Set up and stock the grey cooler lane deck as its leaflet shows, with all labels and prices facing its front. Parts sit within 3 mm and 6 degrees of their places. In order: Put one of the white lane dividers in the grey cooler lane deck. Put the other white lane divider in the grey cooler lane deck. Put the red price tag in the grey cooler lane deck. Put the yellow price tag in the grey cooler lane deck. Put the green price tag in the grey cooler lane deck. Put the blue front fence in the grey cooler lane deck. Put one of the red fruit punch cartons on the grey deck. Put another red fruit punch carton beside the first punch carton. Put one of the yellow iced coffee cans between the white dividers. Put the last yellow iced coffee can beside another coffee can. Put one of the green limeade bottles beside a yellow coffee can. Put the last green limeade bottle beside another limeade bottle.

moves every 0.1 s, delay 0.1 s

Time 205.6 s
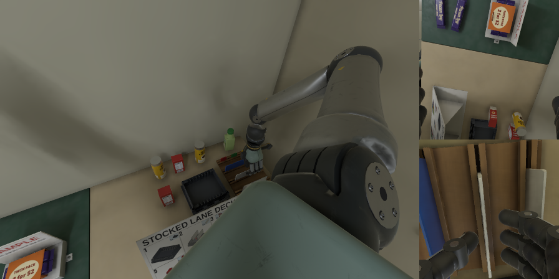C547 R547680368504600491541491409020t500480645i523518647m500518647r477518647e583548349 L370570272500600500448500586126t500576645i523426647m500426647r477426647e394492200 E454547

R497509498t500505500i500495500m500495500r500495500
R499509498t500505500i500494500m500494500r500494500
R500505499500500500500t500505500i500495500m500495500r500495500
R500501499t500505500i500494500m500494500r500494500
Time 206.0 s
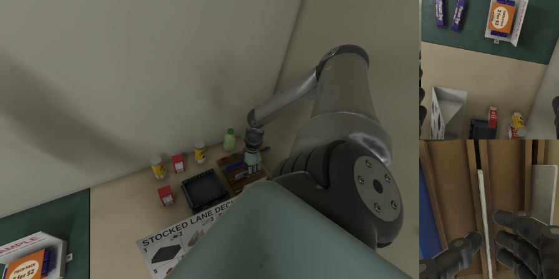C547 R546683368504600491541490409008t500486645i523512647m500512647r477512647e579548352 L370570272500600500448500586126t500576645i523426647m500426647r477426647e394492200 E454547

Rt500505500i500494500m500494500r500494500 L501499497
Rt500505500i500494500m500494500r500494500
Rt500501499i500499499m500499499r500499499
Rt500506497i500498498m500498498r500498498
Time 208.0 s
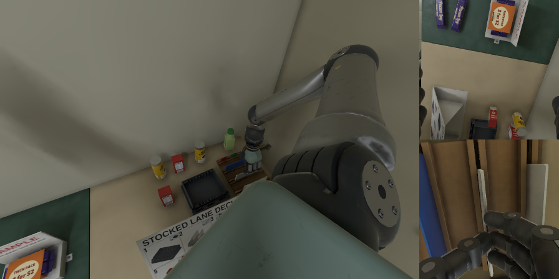C547 R545676367503600491538490408000t500496643i523502645m500507646r477503645e587549347 L371570272500600500448500586126t500576645i523426647m500426647r477426647e394491199 E454547

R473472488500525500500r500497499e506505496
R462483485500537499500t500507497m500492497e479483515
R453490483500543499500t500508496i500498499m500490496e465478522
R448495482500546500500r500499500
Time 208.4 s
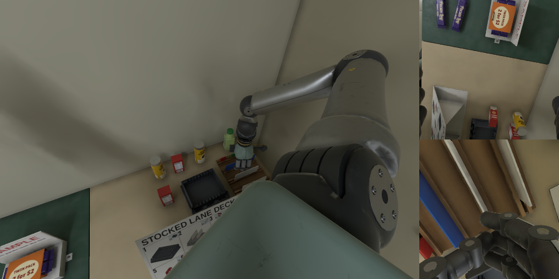C547 R529667362499600491489491401000t500496643i523500644m500508647r477500644e582547349 L370569272500600500448500586126t500576645i523426647m500426647r477426647e393492200 E454547

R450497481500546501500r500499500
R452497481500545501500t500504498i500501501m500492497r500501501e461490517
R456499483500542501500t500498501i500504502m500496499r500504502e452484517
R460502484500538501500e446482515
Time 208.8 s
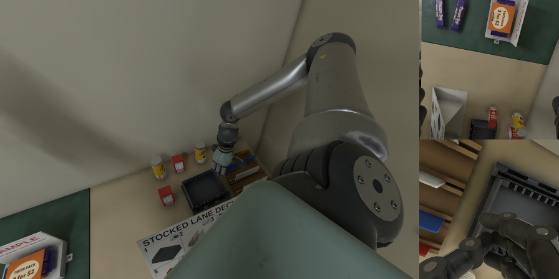C547 R508667354494600493430491429000t500495643i523501644m500509647r477501645e565541357 L371570272500600500448500586126t500576645i523426647m500426647r477426647e394492199 E454547

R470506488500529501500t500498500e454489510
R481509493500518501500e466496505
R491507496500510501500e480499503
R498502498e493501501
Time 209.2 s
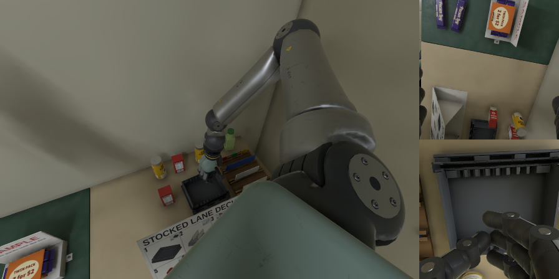C547 R499670351492600496412491453000t500493644i523503645m500508647r477503646e551537360 L371570272500600500448500586126t500576645i523426647m500426647r477426647e395491200 E454547

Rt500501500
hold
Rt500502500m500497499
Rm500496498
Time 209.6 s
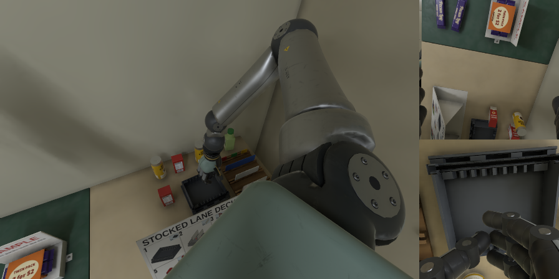C547 R498670351491600496411490455000t500492644i523503645m500507647r477503646e549538360 L371569272500600500448500586126t500576645i523426647m500426647r477426647e394491199 E454547

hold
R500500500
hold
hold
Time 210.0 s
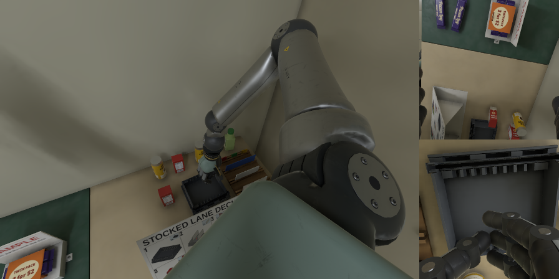C547 R499671351491600496411490455000t500493644i523503645m500507647r477503646e550538360 L371570272500600500448500586126t500576645i523426647m500426647r477426647e394491200 E454547

hold
hold
R501498501
R503497504501500499500
R505496506502499499500
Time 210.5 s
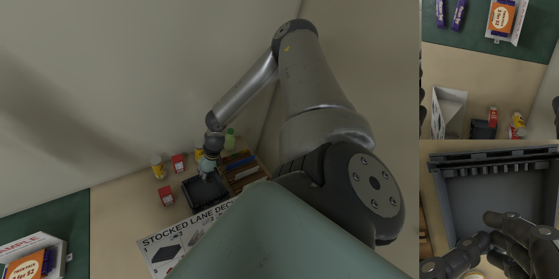C547 R499670352492600496411491455000t500493644i523503645m500507647r477503646e550538360 L371569272500600500448500586126t500576645i523426647m500426647r477426647e394491200 E454547

R507495509503498499500
R510494511503498499500e502493498
R512493514503498499500e502491498
R513491516504498498500
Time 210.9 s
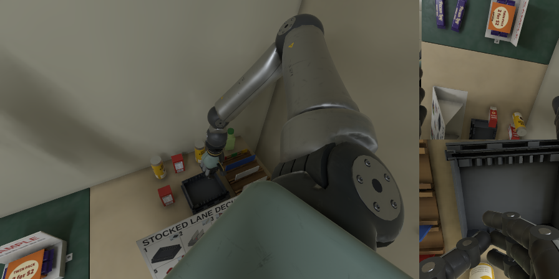C547 R503668357493600500413494452000t500493644i523503645m500507647r477503646e552535359 L371569272500600500448500586126t500576645i523426647m500426647r477426647e394491200 E454547

R515490518504497498500m500497499
R518489519504497498500
R520487520505497497500e508489495
R522486521505496496500e506487495
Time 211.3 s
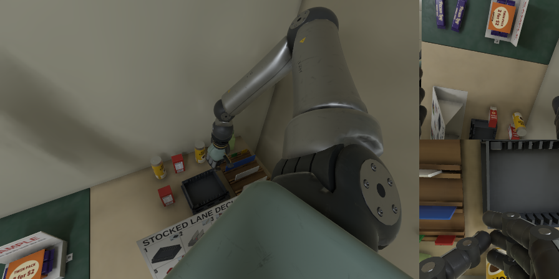C547 R511664366497600506415500448000t500493644i523503645m500507647r477503646e558531357 L371570272500600500448500586126t500576645i523426647m500426647r477426647e394491199 E454547

R523486522505496496500m500496498e511487494
R525486521505497497500e514489493
R527485520505496496500e514490493
R528484518504496496500
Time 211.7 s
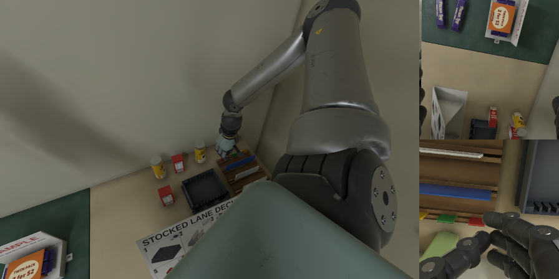C547 R522657377501599513419509443000t500493644i523503645m500507647r477503646e565526353 L371570272500600500448500586126t500576645i523426647m500426647r477426647e394491200 E454547

R529485517504496496500
R531486515503496496500m500496499
R531486513503495496500e518495490
R531487510502495496500e520498489
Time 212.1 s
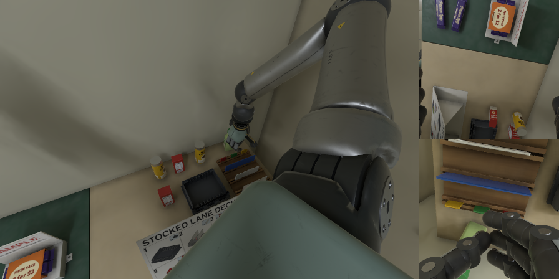C547 R533652383505598517422515439000t500493644i523503645m500507647r477503646e571523350 L371570272500600500448500586126t500576645i523426647m500426647r477426647e394492200 E454547

R531489508501495496500e520500489
R530491505501495496500e519502490
R530493502500495496500e519503490
R527495499499494497500e520505489
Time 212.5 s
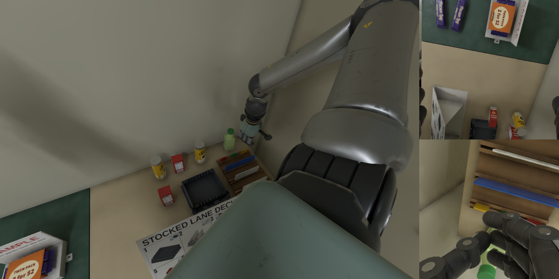C547 R547648387509598519428520433000t500493644i523503645m500507648r477503646e580522344 L371570272500600500448500586126t500576645i523426647m500426647r477426647e394492200 E454547

R525498497498493497500e520509490
R523500495498493497500e518511491
R520503492497493498500e518513491
R516505491497492499500e518515491
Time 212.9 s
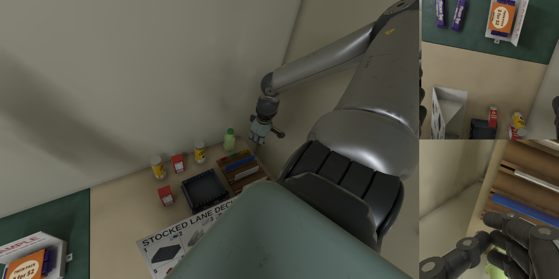C547 R558648386510598516438519424000t500493644i523503645m500507648r477503646e591525338 L370570272500600500448500586126t500576645i523426647m500426647r477426647e394492200 E454547

R513506490496491499500e516516492
R510508489496490499500e513516494
R507509487495490499500e512518495
R504509487495489500500e510518496
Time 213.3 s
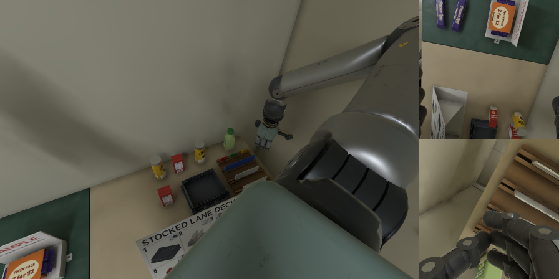C547 R563652381509599511450514415000t500493644i523503645m500507648r477503646e598532335 L370569272500600500448500586126t500576645i523426647m500426647r477426647e394492200 E454547

R501511487495488500500e509520497
R499510488495488501500e507520498
R496510488495488501500e507519498
R494510488496487501500e504518500
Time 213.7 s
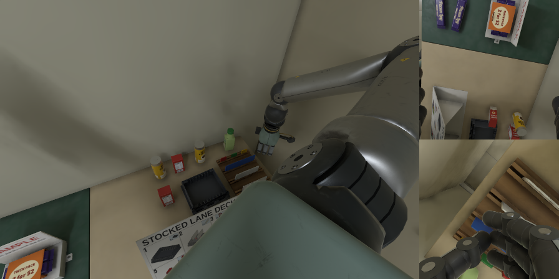C547 R563657377507600506464508407000t500493644i523503645m500507648r477503646e601538333 L370570272500600500448500586126t500576645i523426647m500426647r477426647e394492200 E454547

R492510489496487501500e501517502
R492509489495487501500e501516502
R491507491496487501500e499515503
R490506492497486501500e498514504
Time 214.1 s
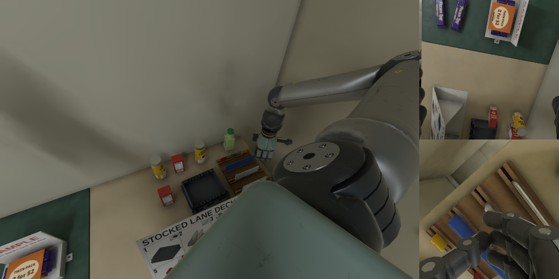C547 R559662372504600500486500401000t500493644i523503645m500507648r477503646e602546334 L370570272500600500448500586126t500576645i523426647m500426647r477426647e394492200 E454547

R490506492497486501500e498512504
R490504493497487501500e496511506
R490504494497488501500e495511507
R490502495497488501500e495509506
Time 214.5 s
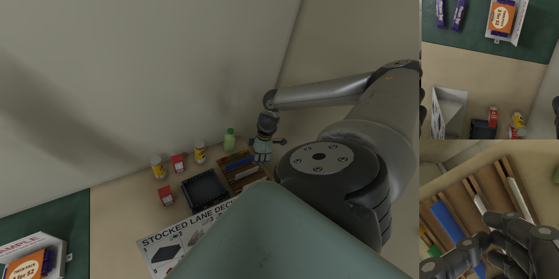C547 R554664370503600496507496400000t500493644i523503645m500507648r477503646e600551335 L370570272500600500448500586126t500576645i523426647m500426647r477426647e394492200 E454547

R491502495498488501500e495508506
R492501496498489501500e494507506
R493500497498490500500e495507505 Le499500502
R493500498499491500500
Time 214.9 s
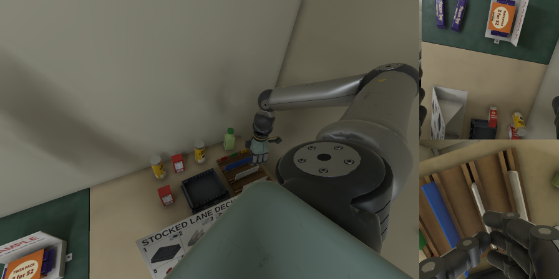C547 R551665368503600492524492403000t500493644i523503645m500507648r477503646e599553337 L370569272500600500448500586126t500576645i523426647m500426647r477426647e394491200 E454547

R493499499499492500500
R496499497499492500500
R496499498500493501500
R496499499500494500500
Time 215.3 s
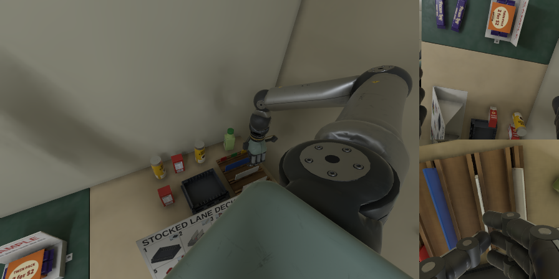C547 R549665368503600492535491407000t500493644i523503645m500507648r477503646e597554338 L370569272500600500448500586126t500576645i523426647m500426647r477426647e394492200 E454547

R497498499499495500500
R498498499499497500500
R499499499500498500500
R499499498
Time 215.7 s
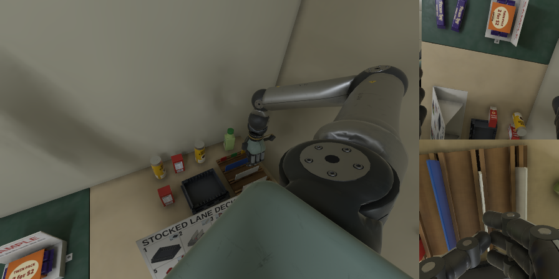C547 R547665369504600491540490409000t500493644i523503645m500507648r477503646e596555339 L370569272500600500448500586126t500576645i523426647m500426647r477426647e394492200 E454547

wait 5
R500499498
hold
hold
R500505498
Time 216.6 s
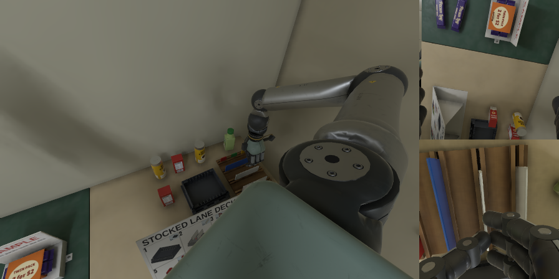C547 R547665368504600491541490409000t500493644i523503645m500507648r477503646e596555339 L370569272500600500448500586126t500576645i523426647m500426647r477426647e394492200 E454547

R499513498t500499500i500503501m500499499r500503501
R498520498t500493500i500510501m500505499r500509501
R498524498500499500500t500488501i500514501m500511499r500514501
R499520498t500488500i500513500m500511499r500513500
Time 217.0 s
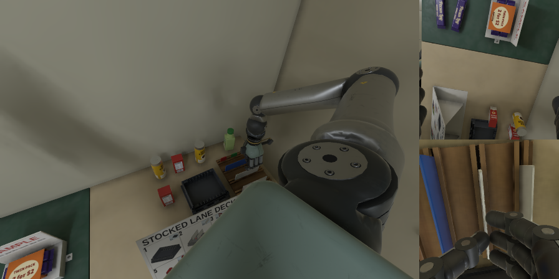C547 R547673368504599491541490409005t500488644i523511646m500511647r477510647e593557342 L370569272500600500448500586126t500576645i523426647m500426647r477426647e394492200 E454547

R499514498t500491500m500508500
R500506498t500495500i500504500
hold
hold
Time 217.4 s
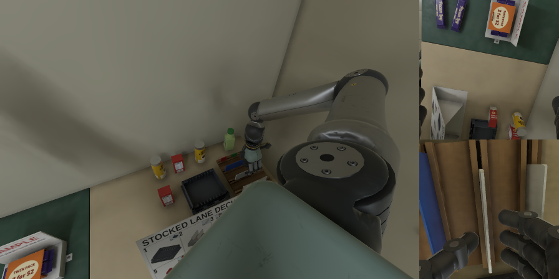C547 R546678368504600491541490410021t500480645i523518646m500518646r477518646e592559343 L370569272500600500448500586126t500576645i523426647m500426647r477426647e394492200 E454547

hold
hold
hold
R499499499
hold
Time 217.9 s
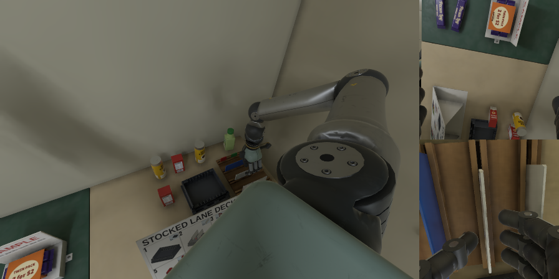C547 R546677368504600491541490410021t500479645i523518646m500519646r477519646e592559343 L370569272500600500448500586126t500576645i523426647m500426647r477426647e394492200 E454547

hold
hold
R500505499t500503500i500497500m500497500r500497500
R500511499500501500500t500505500i500496500m500495500r500495500
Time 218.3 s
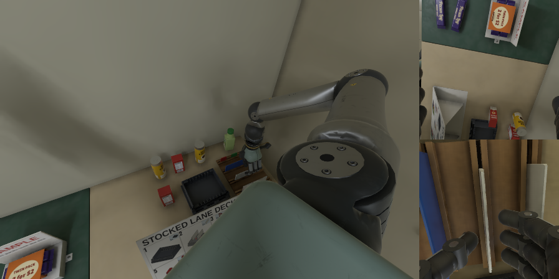C547 R546678368504600491541490409021t500480645i523518646m500518647r477518646e591559344 L370569272500600500448500586126t500576645i523426647m500426647r477426647e394492200 E454547

R501513498
R501512498t500505500i500496500m500495500r500495500
R501507498t500505500i500496500m500495500r500495500
Rt500505500i500496500m500495500r500495500
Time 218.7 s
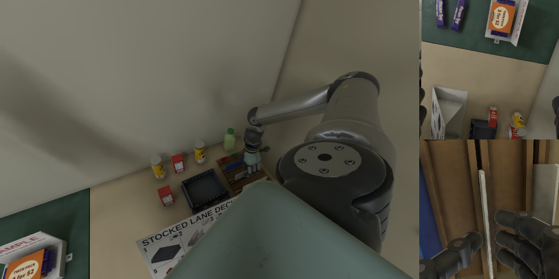C547 R546684368504599491541490409009t500485645i523513646m500512647r477513647e589561345 L370569272500600500448500586126t500576645i523426647m500426647r477426647e394492200 E454547

Rt500505500i500496500m500495500r500495500
Rt500505500i500496500m500495500r500495500
Rt500505500i500496500m500495500r500495500
Rt500499500i500496500m500499500r500498500
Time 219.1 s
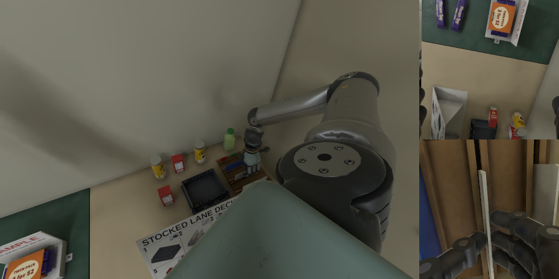C547 R546684368504600491541490409001t500489645i523509646m500508647r477508647e589561345 L370569272500600500448500586126t500576645i523426647m500426647r477426647e394492200 E454547

Ri500495500r500500499
Rt500505498i500499500m500497499r500497499
Rt500512495i500498498m500494497r500495498
Rt500517493i500496497m500492497r500492497
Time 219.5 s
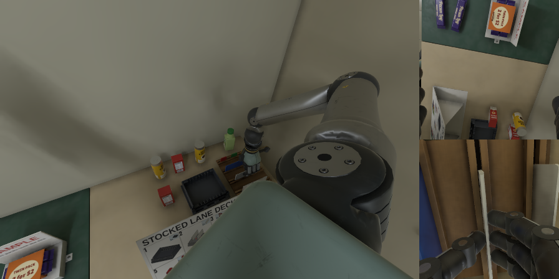C547 R546684368504600491541490409000t500489645i523508647m500507647r477507647e589561345 L370569272500600500448500586126t500576645i523426647m500426647r477426647e394492200 E454547

R500498499t500516492i500494496m500491496r500491496
R499491499t500515493i500493497
R498481498500501500500
R494470497500504500500
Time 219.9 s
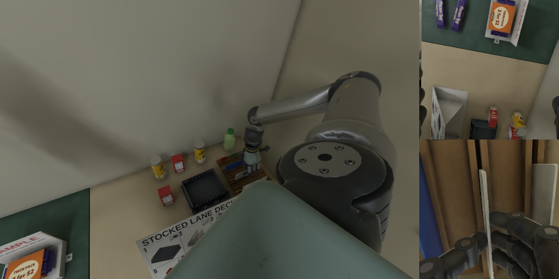C547 R546680368504600491540490409000t500491645i523508646m500507647r477507647e591560344 L370569272500600500448500586126t500576645i523426647m500426647r477426647e394492200 E454547

R487464494500509500500
R470472487500521500500
R454484482500532500500
R446492479500537500500
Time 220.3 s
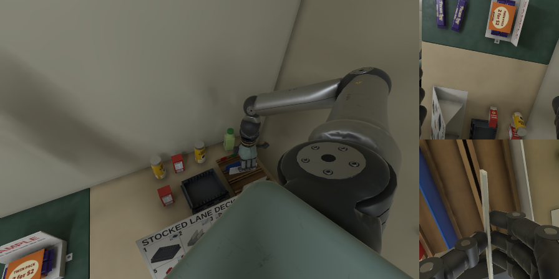C547 R533668363501600490511490401000t500491645i523508646m500507647r477507647e590558345 L370569272500600500448500586126t500576645i523426647m500426647r477426647e393492200 E454547

R444496478500540500500
R445497478500540500500e469511518
R445497477500540500500e466511518
R446497478500539500500e463512517
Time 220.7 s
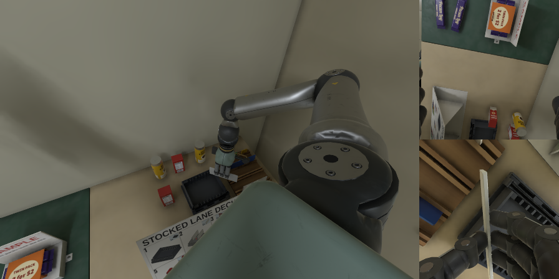C547 R509667354496600492453491412000t500491645i523508646m500507647r477507647e578563352 L371569272500600500448500586126t500576645i523426647m500426647r477426647e394491200 E454547

R449499478500537500500
R453501480500534501500
R461505483500529501500
R474508488500520500500
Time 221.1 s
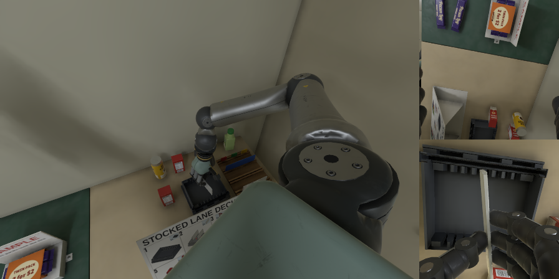C547 R489668346492600495416490446000t500491645i523508646m500507647r477507647e562569357 L371569272500600500448500586126t500576645i523426647m500426647r477426647e394492200 E454547

R486509493500511500500
R495506497
R500501498500501501500
R501499499
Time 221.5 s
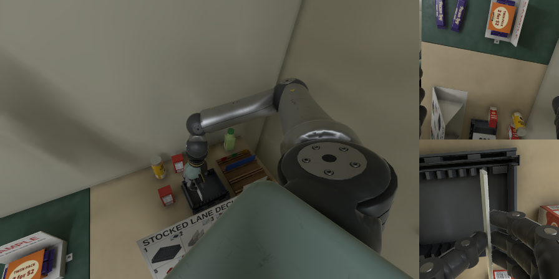C547 R485671344492600495411490455000t500491645i523508646m500507647r477507647e558572357 L371569272500600500448500586126t500576645i523426647m500426647r477426647e394491199 E454547

hold
hold
R501503500500499501500
R503507500500498502500
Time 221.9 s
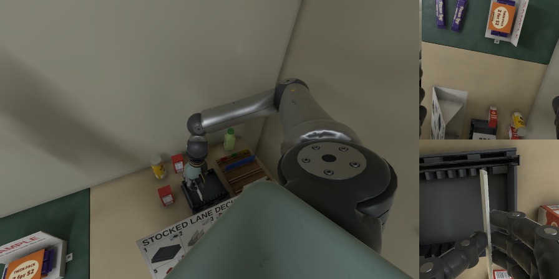C547 R485671345491599495411490455000t500491645i523508646m500507647r477507647e558572357 L371569272500600500448500586126t500576645i523426647m500426647r477426647e394492200 E454547

R504512500500498501500
R502516499
R500517498
R500514499
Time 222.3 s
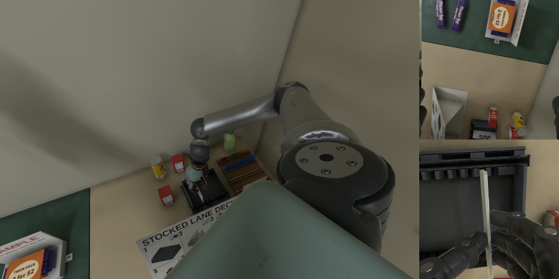C547 R485677345490599495413489453000t500491645i523508646m500507647r477507647e559574357 L371569272500600500448500586126t500576645i523426647m500426647r477426647e394491200 E454547

R501511499
R501508499
R500504499
hold
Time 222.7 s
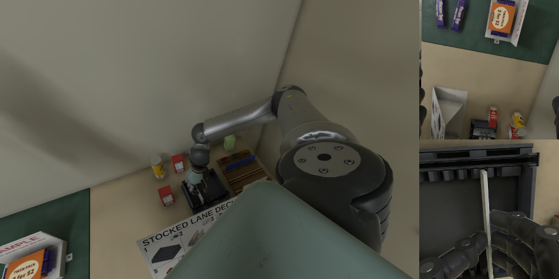C547 R485682345490599495413489453000t500491645i523508646m500507647r477507646e558577356 L371569272500600500448500586126t500576645i523426647m500426647r477426647e394492200 E454547

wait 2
Rt500510495i500495498m500493497r500493497
R501500499t500504498i500498499m500498499r500498499
Rt500499500i500501500m500501500r500501500
hold
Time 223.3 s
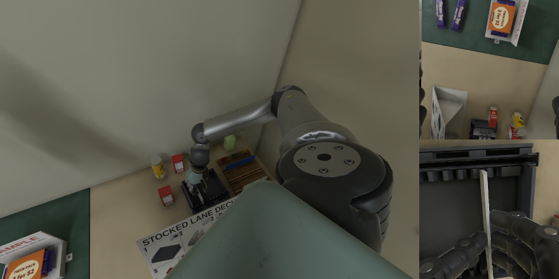C547 R485682345490599495413489453000t500490645i523508646m500508647r477507647e558577356 L371569272500600500448500586126t500576645i523426647m500426647r477426647e394492200 E454547

Rt500499500i500501500m500501500r500501500
Rt500499500i500501500m500501500r500501500
Rt500497500i500503500m500503500r500503500
Rt500493500i500507500m500507500r500507500
Rt500491500i500509500m500510500r500510500
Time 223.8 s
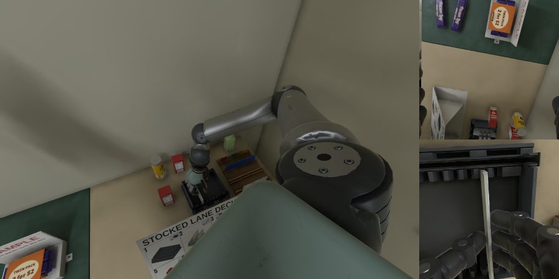C547 R486682345490599495413489453007t500486645i523512646m500511647r477511647e558577356 L371569272500600500448500586126t500576645i523426647m500426647r477426647e394491200 E454547

Rm500508500
hold
hold
R500498499
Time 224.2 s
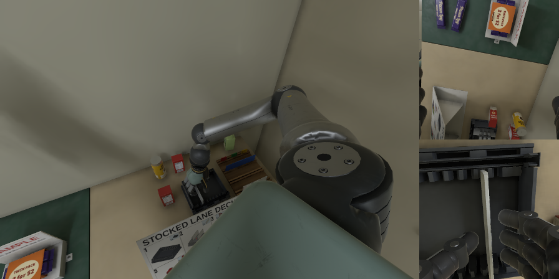C547 R486682345490599495413489453022t500480645i523519646m500519647r477519647e558577356 L371569272500600500448500586126t500576645i523426647m500426647r477426647e394491200 E454547

R500491499
R501481499
R507470500500496500500e509484502
R517465501500489500500e518479500
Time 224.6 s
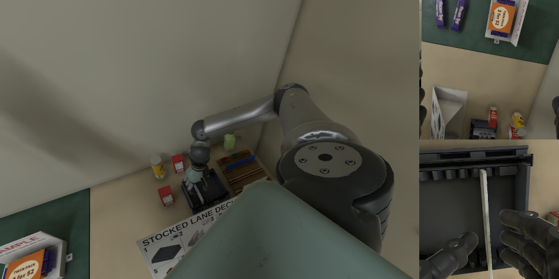C547 R487675345490599495414488451022t500479645i523519646m500519647r477519647e561573356 L371569272500600500448500586126t500576645i523426647m500426647r477426647e394491200 E454547

R535476503500478500500e530481494
R552491505500468499500e538483489
R560500507500463499500
R561502507500461499500
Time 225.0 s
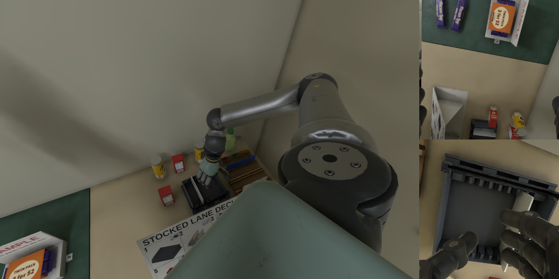C547 R507669348493599492443489419022t500479645i523519646m500519647r477519647e577564352 L371569272500600500448500586126t500576645i523426647m500426647r477426647e394492200 E454547

R561503506500461499500
R559504506500461500500
R558504506500462500500
R557504506501463499500
